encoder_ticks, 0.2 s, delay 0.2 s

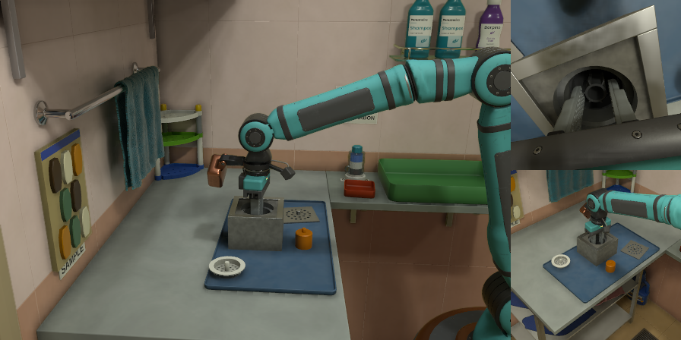R joints 2 9 101 0 70 5, 736 -22 66, 0 0 -100, 13 99 0, 33. Camera 642 1144 607, 8 -94 -33, -100 -8 0
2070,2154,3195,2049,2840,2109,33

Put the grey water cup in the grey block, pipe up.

2069,2159,3213,2049,2816,2110,0
